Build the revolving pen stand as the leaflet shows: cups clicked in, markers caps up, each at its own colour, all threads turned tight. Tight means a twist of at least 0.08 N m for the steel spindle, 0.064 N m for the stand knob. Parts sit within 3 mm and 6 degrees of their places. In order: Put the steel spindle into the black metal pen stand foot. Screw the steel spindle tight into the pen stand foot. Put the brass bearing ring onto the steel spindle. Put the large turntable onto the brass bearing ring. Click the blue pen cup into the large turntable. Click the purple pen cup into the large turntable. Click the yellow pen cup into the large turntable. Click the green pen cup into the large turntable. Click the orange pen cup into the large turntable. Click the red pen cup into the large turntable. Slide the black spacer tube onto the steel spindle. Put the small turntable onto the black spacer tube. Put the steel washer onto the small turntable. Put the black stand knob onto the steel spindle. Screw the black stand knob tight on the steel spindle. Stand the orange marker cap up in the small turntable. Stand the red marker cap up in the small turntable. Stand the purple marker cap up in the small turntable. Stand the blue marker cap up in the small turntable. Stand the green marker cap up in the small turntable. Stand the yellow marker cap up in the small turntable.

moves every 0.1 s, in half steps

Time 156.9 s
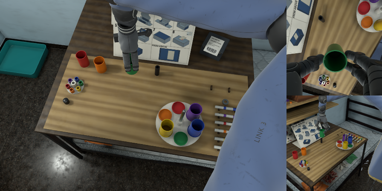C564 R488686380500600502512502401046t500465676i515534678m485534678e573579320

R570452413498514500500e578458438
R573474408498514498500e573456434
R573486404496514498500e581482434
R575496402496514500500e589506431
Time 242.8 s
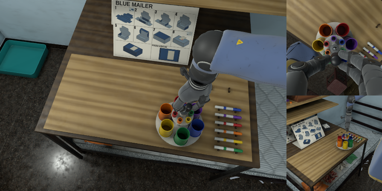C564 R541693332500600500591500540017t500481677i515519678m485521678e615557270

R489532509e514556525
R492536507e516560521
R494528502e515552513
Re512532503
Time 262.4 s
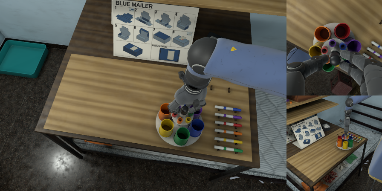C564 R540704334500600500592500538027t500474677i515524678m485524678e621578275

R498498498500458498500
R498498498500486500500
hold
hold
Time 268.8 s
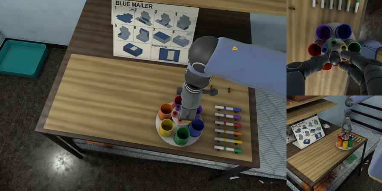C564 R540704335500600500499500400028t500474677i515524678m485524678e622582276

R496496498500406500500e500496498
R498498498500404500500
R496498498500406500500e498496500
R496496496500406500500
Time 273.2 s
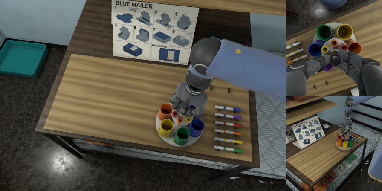C564 R541704334500600500423500564016t500480677i515518678m485519678e625588274

R496496498500594500500
R496498498500586500500e504508498
R498496500500552502500
R498496500
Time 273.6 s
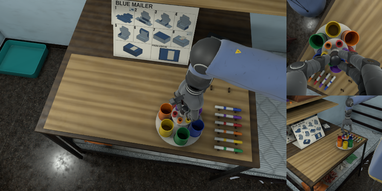C564 R540704334499600500464500593016t500480677i515518678m485519678e625589274

R498496500502502500500
hold
hold
R496496500500538500500t500509497i500493498m500494498
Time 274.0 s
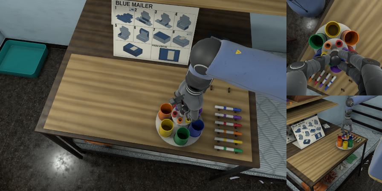C564 R540704334500600500469499595016t500480677i515518678m485519678e625589274

R496496500500576500500t500503499i500498499m500498499e502506500
R496496500500578500500t500499500i500501500m500501500
R498498500500564500500t500498500i500502500m500502500
R498498498500512500500t500497500i500504500m500504500
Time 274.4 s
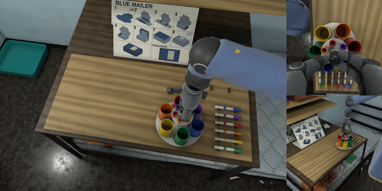C564 R540704334500600500518500598021t500477677i515520678m485521678e625590275

R500498498502450500500t500497500i500504500m500504500e502498494
R500498498502416500500m500502500
R500496498500406498500i500502500
R500496498500408498500i500502500e504496496
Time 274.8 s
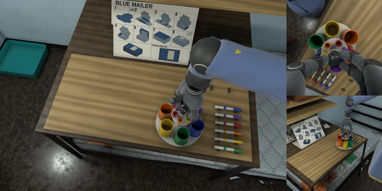C564 R540704334500600500458500591026t500475677i515523678m485523678e625589274

R500496498500408500500i500501500
R498496498500408500500m500501501e502496496
R498498500500410500500
R498498500500410500500m500501500e500496498
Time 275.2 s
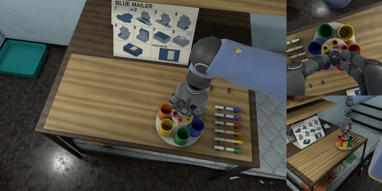C564 R541704334499600500409499542027t500475677i515524678m485524679e625588274

R500498498500408500500
R498496498502408498500
R498496500502408498500e500496500
R498496500500408500500
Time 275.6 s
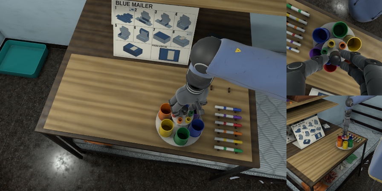C564 R541704335499600500404499473027t500475677i515524678m485525678e624586274

R498496500500408500500e498494500
R498498498500406500500
R496496500500404500500e496494502
R496498498500404500500
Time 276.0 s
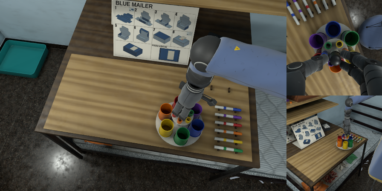C564 R541704335499600499446499416027t500475677i515524678m485525678e623584275

R496498498502406500500e496492500
R496498498502406500500
R496494498502406498500
R496496498500404498500e498496502
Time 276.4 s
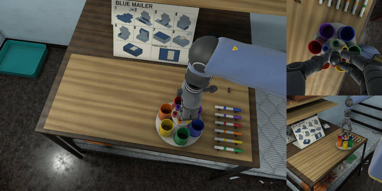C564 R540704335500600499516499401027t500475677i515524678m485525678e622582276

R496498498500404500500
R496498496500406500500e500496498
R496496496500406500500
R496496496500406500500e500494498
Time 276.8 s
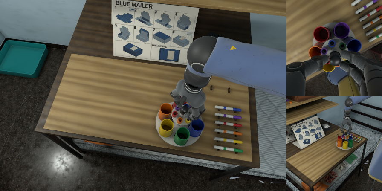C564 R540704335500600499578499437027t500475677i515524678m485525678e621581276

R498498496502404500500
R498496496502404500500e500494496
R498496496500404500500
R498496496500406500500
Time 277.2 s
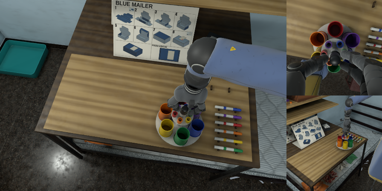C564 R540704334500600500600500506027t500475677i515524678m485525678e621578276

R498498496500406500500e500496498
R498498498500404500500
R498496498502410500500
R500496496502446500500
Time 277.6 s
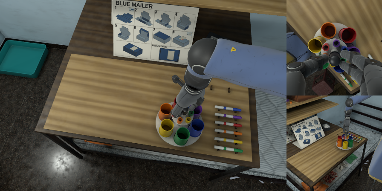C564 R540704334500600501574500567027t500475677i515524678m485525678e621578276

R500496496500482498500
Re496494502
R496498498500502500500
hold
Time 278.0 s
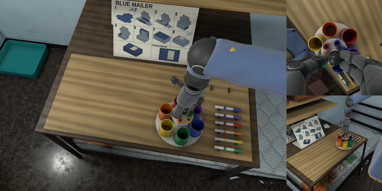C564 R540704334500600500572499569027t500475677i515524678m485525678e620576276

Rt500506499i500495500m500496500
Rm500495500
R498498498500508500500t500506500i500494500
R498496500500542500500t500500499i500494500m500495500
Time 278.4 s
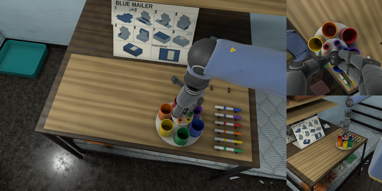C564 R540704334500600500577500564019t500478677i515520679m485521678e620577276

R498496500500576500500t500499500i500499500m500495500
R498498500500590500500t500504499i500498499m500499500e504510500
R496498500500594500500t500510497i500495497m500497498
R496498500500592500500t500515495i500492497m500494497e504510500
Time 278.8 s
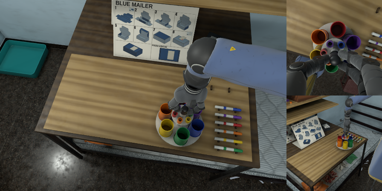C564 R540704334500600500600500500018t500479677i515518678m485519678e621578276

R498498500500594500500t500515494i500490496m500491496
R498496500500592500500t500514495m500491497e506512498
R500496500500592500500t500513495
R500496498500592500500e506508496
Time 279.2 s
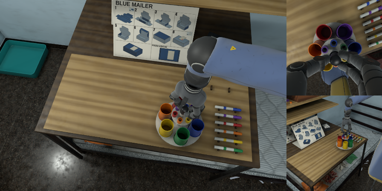C564 R540705335500600499576499435016t500480676i515518678m485519678e621580276

R500496498500594500500
R500496498500592500500
R500496498500592500500e506512496
R500496498500588500500
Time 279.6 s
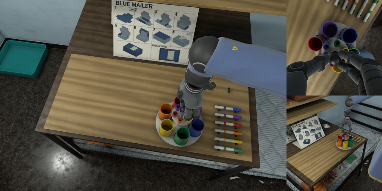C564 R540704335500600499515499401016t500480676i515518678m485519678e622582276

R498496498500574498500
R498496498500564500500
R498496498500562500500e506506496
R500496498500562500500
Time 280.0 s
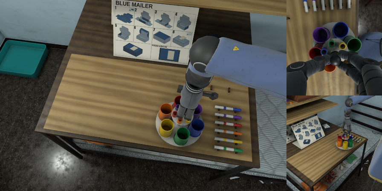C564 R540705335500600499465499406016t500480676i515518678m485519678e623584275

R498496498500560500500
R498496496500560500500e504508496
R498496496500562500500
R498496498500562500500
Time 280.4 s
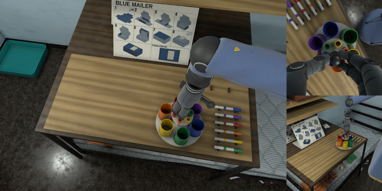C564 R541705335499600499426499433016t500480676i515518678m485519678e623585275

R498496498500560500500e506508496
R498496496500560500500
R498496496500560500500
R498496498500562500500e504506496
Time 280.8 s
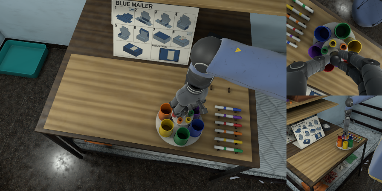C564 R541705335499600500404499473016t500480676i515518678m485519678e624586274

R498496498500562500500
R496496498500562500500
R496496498500560500500
R498496498500552500500e504504496
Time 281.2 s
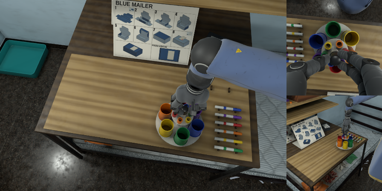C564 R541705334499600500402499519016t500480676i515517677m485519678e625587274

R498498498500496500500
R498498500500474500500i500493497m500489496
hold
hold
hold
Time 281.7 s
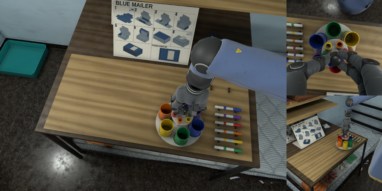C564 R541705334499600499401499512015t500480676i515517677m485519678e625587274

R498496500500508500500
R498496500500518500500
R496498500500522500500
R496498500502520500500
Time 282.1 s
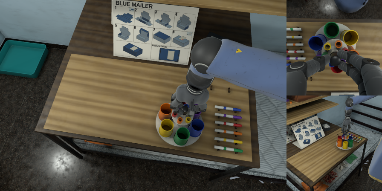C564 R541705334499600499403499523016t500480676i515516677m485520678e625588274

R498496500502512500500
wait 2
R498498498
hold
Ri500494499
hold
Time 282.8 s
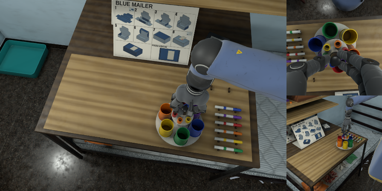C564 R541705334499600500404499528016t500480676i515516678m485520678e625588274

R498496498
hold
R498498498
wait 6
Rt500507498i500497499m500493498
R498498500t500501500i500499500m500499500
R498498502t500499500i500501500m500501500
Rt500498500i500503500m500503500
Rt500497500i500504500m500504500
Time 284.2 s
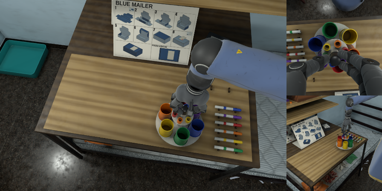C564 R541705334499600500404499528020t500478677i515518678m485523678e625588274

R498498500t500494500i500509500m500506500
Rt500494500i500509500m500503500
Rt500496500i500508500
Ri500503500
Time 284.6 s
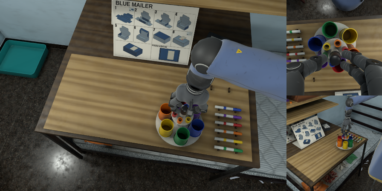C564 R541705334499600500404499529033t500472677i515528678m485526678e625588274

hold
Ri500499500
hold
R498490498i500499500
R498476498
R498462498
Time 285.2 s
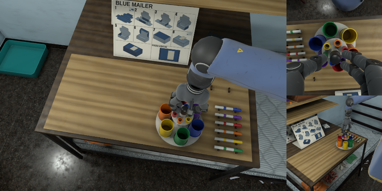C564 R541703334499600500404499529033t500472677i515527678m485526678e625587273

R498450498e501476488
R498448498e495460488
R496454496e491458491
R496468498
